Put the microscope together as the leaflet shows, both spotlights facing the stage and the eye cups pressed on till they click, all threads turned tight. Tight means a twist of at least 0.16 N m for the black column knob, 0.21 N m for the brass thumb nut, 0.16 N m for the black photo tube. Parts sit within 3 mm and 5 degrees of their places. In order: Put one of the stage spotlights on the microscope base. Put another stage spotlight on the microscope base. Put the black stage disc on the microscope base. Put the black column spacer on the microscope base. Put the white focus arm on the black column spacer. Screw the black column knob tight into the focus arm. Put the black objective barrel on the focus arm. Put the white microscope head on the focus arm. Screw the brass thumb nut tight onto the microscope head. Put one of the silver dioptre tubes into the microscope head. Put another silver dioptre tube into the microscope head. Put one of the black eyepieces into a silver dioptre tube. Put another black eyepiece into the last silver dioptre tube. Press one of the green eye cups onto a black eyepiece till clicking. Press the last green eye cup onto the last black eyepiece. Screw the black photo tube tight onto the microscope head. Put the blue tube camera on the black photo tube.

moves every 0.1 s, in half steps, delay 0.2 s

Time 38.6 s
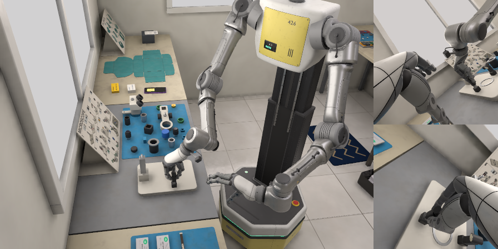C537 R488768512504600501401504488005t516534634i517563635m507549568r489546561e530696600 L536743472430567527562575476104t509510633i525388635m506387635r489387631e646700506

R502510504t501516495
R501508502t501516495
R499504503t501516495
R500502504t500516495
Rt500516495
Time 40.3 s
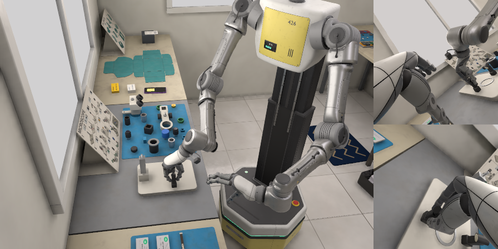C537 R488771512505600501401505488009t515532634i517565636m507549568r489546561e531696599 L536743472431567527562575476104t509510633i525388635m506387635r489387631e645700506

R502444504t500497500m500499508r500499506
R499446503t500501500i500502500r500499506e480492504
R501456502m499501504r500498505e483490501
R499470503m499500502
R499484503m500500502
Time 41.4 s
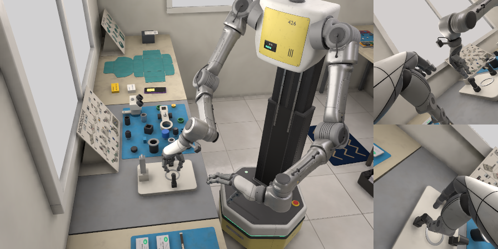C537 R488756512505600501401505488017t515527634i517574636m507547579r489543571e526695603 L536743472431567527562575476104t509510633i525388635m506387635r489387631e645700506

Rt495472501i504530501m498535549
Rt495470498i507526499m496553545
Rt497478497i508518497m500551526
Rm504532507
Rm503518501
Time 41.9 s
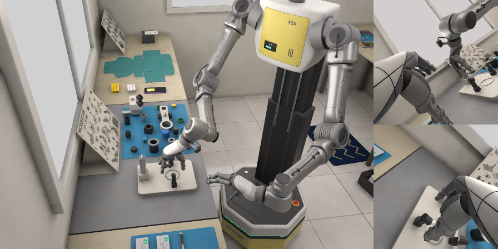C537 R488756512505600501401505488083t510497635i522606637m503587633r489543571e526695603 L536743472431567527562574476104t509510633i525388635m506387635r489387631e645700506

Ri501503499
R501492506t501504501i501500500m501495500
R502478514500498500500t501508501i501496500m500488500
R504466531500494500500t502510501i500493500
R511468556500486500500t502511500i500492499
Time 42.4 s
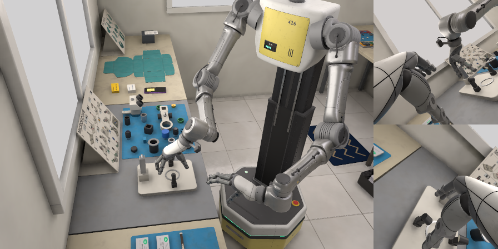C537 R488755513505600501401505488100t509492634i525610636m507607635r489543571e525696605 L536743472431567527562575476104t509510633i525388635m506387635r489387631e645700506

R513476581498478501500t501509500m500496500
R516490598499470503500t500503500i500495499m500496500e471524615
R517502606501464502500t500502500i500497500e471514625
R520512607500464500500i500499500m501500500e474506628
R520520607500464500500t500506500i500498500m500498500r500501499
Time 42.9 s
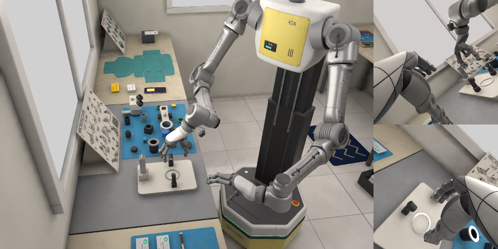C537 R491749531502600501405502470077t511505634i525599635m506597635r489543571e519702631 L536743472430567527562575476104t509510633i525388635m506387635r489387631e645700506

R519524605500462500500t500500499m500499500r500500501
R518528603500462500500t500501500m500498500r500500501
R518532603500462500500t500498500m500501500
R519536601498462501500e488464614
R518542599497464499500m500501500e488458605
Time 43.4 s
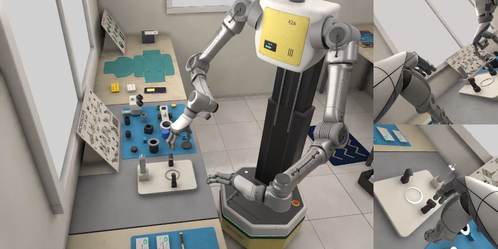C537 R496755559500600501421501439073t511507634i525596635m507595636r489543571e517699666 L536743472431567527562575476104t509510633i525388635m506387635r489387631e645700505

R516548593499466498500
R513550581499470498500
R513550566498476501500
R510550550498484501500
R507546532499490498500
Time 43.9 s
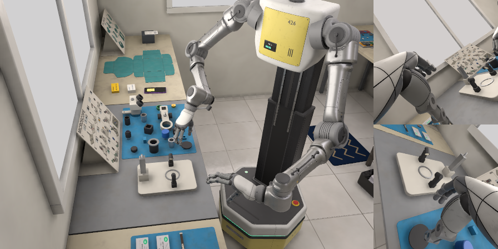C537 R500766580500600501441500419074t511506634i525596635m507596635r489543572e516691686 L536743472431567527562574476104t509510633i525388635m506387635r489387631e645700505

R503536516
R502524506
R503512503
hold
hold
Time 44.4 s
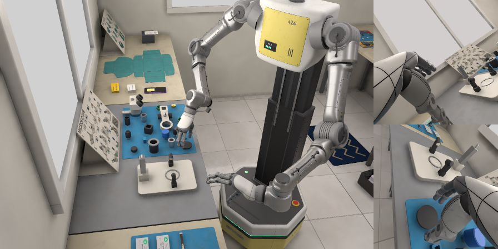C537 R502777588500600500448500415074t511506634i525596635m507596635r489543572e521692690 L536743472431567527562574476104t509510633i525388635m506387635r489387631e645700505

R503508501m500499500
R504518500t501503500i500496500m500496500
R504520500t501504500i500495500m500495500
R504514500t501504500i500495500m500495500
R503508501t501504500i500495500m500495500
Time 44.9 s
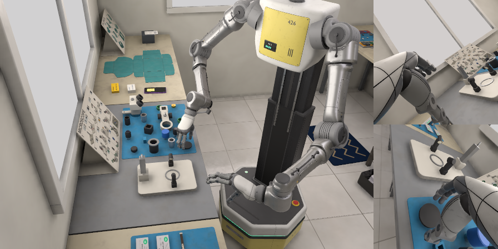C537 R502779588500600500448500415072t511507634i525595635m507595636r489543572e522693690 L536743472431567527562574476104t509510633i525388635m506387635r489387631e645700505

Rt501504500i500495500m500495500
Rt501504500i500495500m500495500
Rt501504500i500495500m500495500
Rt501504500i500495500m500495500
Rt501504500i500495500m500495500
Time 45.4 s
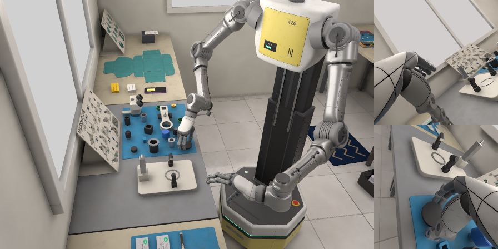C537 R503782588500600500448500415058t512513634i525587635m507587636r489543572e523694689 L536743472431567527562574476104t509510633i525388635m506387635r489387631e645700505

Rt500501500i500499500m500499500
Rt500507500i500498500m500498499r500500499
Rt501513498i500496499m500495498r500500497
Rt501516498i499494499m500493498
Rt501514498i499493499r500500497
Rt501515498i499491499m500491498r500500497
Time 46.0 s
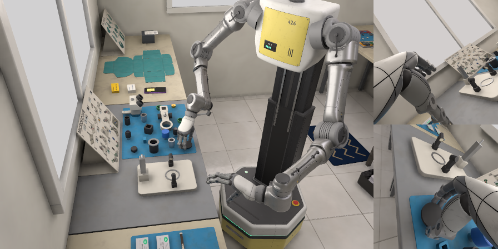C537 R503782588500600500448500415052t513516634i526584635m507583635r489543570e523694689 L536743472431567527562574476104t509510633i525388635m506387635r489387631e645700505

Rt501515498r500500497
Rt501515498r500500497
Rt501515498r500501497
Rt501515498r500501497
Rt501515498r500501497
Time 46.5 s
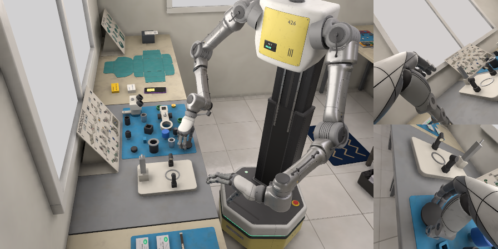C537 R503782588500600500448500415051t513516634i526583635m507583635r489543565e523694689 L536743472431567527562574476104t509510633i525388635m506387635r489387631e645700505

R500494500t501515498r500501497
R499482498t501515498
R498464494t501515498m500492498r500501499e478484501
R495446483500506500500t501515498r500502499e471482493
R491432465500512500500t501515498e470488480
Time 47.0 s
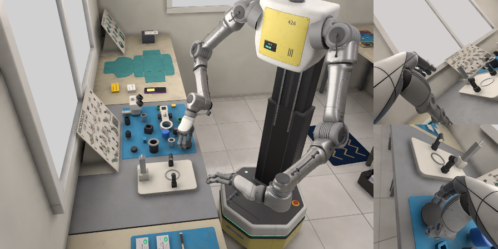C537 R502779587500600500448500415051t513516634i526583635m507583635r489545561e521693690 L536743472431567527562574476104t509510633i525388635m506387635r489387631e645700505

R486424443501518502500t501515498e474500459
R483424429500524500500t501515498e479512440
R480428417500528500500t501515498e482520423
R479436411501528502500t501515498e484526407
R477446405501528502500t501515498e489526394
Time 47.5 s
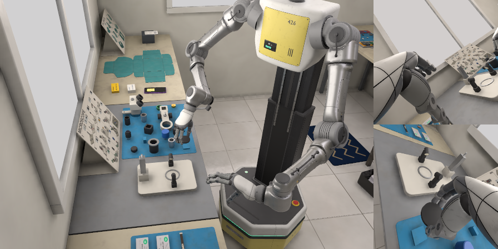C537 R498761574500600499435500424051t513516634i526583635m507583635r489547560e515693678 L536743472431567527562574476104t509510633i525388635m506387635r489387631e645700505

R475458402500528500500t501515498e494524385
R476472397500528500500t501515498e502520377
R476490397501528502500t501515498e509518372
R476518404501528502500t501515498e521516376
R478546414501528502500t501515498e529512385
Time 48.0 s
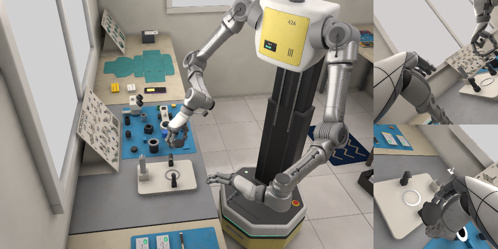C537 R492751551501600500419500441051t513516634i526583635m507583635r489547560e513698655 L536743472431567527562574476104t509510633i525388635m506387635r489387631e645700506

R486566436499524503500t501515498
R492576462499520503500t501515498
R496572485498512501500t501515498
R498562494496506502500t501515498
R498548501t501515498
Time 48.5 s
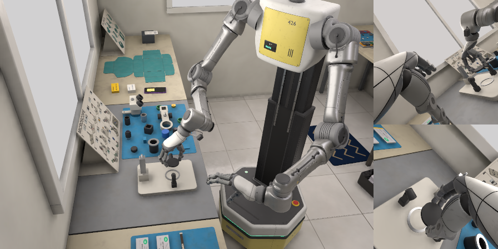C537 R486763531501600501408501462051t513516634i526583635m507583635r489547560e520702628 L536743472431567527562574476104t509510633i525388635m506387635r489387631e645700506

R502534504t501515498
R500518504t501515498
Rt501515498
Rt501515498
Rt501515498
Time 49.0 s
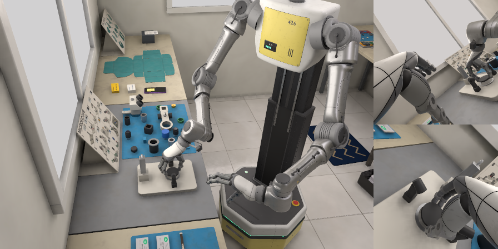C537 R486775530500600500407500464051t513516634i526583635m507583635r489547560e525704625 L536743472431567527562574476104t509510633i525388635m506387635r489387631e645700506

Rt501515498
R499502503t501515498
R499508503497500499500t501515498
R501508502t501515498
R502506504t501515498
R501504502t501515498
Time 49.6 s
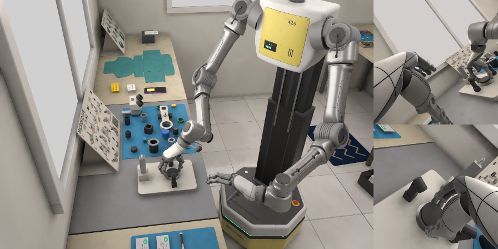C537 R486776530500600499407500464051t513516634i526583635m507583635r489547560e525704625 L536743472431567527562574476104t509510633i525388635m506387635r489387631e645700506

R501504502t501515498m499493499
Rt501515498
Rt501515498
R499502503t501515498
R499504503t501515498
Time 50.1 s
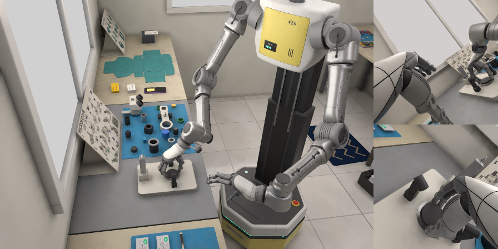C537 R486777529500600498407500464051t513516634i526583635m506583635r489547560e526704624 L536743472431567527562574476104t509510633i525388635m506387635r489387631e645700506

Rt501515498m500493499
R502504504t501515498
Rt501515498
Rt501516498
R501498502500500500500t501516498
Rt501516498
Rt501516498
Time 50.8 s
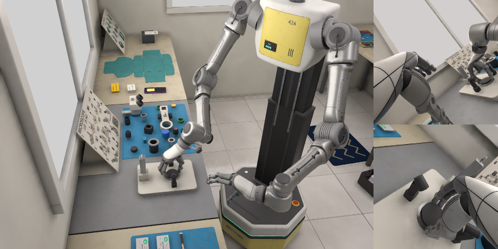C537 R486778529500600498407499464051t513516634i526583635m506582635r489547560e526704624 L536743472431567527562574476104t509510633i525388635m506387635r489387631e645700506

Rt500515498
Rt500513498i499494499m500494499
Rt500506500i500497500m500498500
Rt500499500i500501500m500501500
hold
Ri500501500m500501500
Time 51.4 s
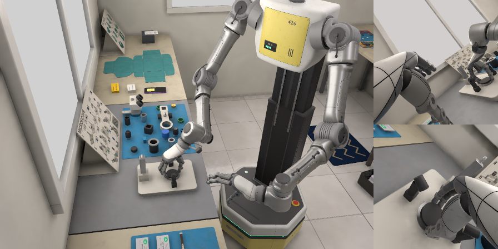C537 R486777529500600498407499464052t513515634i526583635m506583635r489547560e526704624 L536743472431567527562574476104t509510633i525388635m506387635r489387631e645700506

Rt500500499i500501500m500501500
Rt500498500i500503500m500503500
Rt499495500i500506500m500509500r500499502
Rt499493500i500508500m500513500r500497506
Rt499496500m500512500r500497507
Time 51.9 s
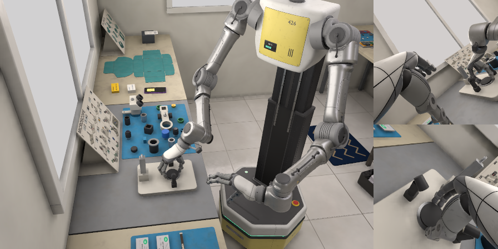C537 R486778529500600498407499464057t512512634i526586635m506585635r489547560e526704624 L536743472431567527562574476104t509510633i525388635m506387635r489387631e645700506

Rt500499500i500504500m500503500r500498507
Rr500499505
Rm500497500r500500504
R500482504
R501462506501500497500
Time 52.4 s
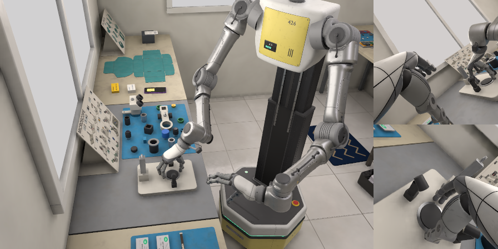C537 R486778529500600498407499464070t512508634i526594636m506595635r489543570e526704624 L536743472431567527562574476104t509510633i525388635m506387635r489387631e645700506

R495442519501496497500
R485428537500492500500
R473428559500484500500e452482575
R466434578500476500500e441472595
R461448593502470499500e441464606
